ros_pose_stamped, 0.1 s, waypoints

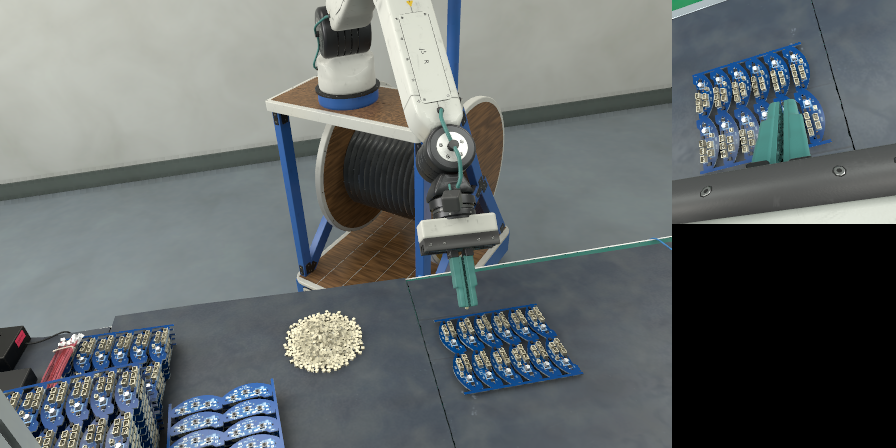R 804 605 67, 54 46 -70, 66 -75 1, 2. Camera 1346 839 601, -63 -55 -56, -61 79 -10
pose: {position: {x: 0.8043, y: 0.6048, z: 0.0670}, orientation: {x: -0.864, y: -0.325, z: -0.361, w: 0.132}}
gripper: {position: 0.0024}

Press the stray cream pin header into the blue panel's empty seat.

pose: {position: {x: 0.7995, y: 0.6143, z: 0.0710}, orientation: {x: -0.858, y: -0.341, z: -0.358, w: 0.140}}
gripper: {position: 0.0003}
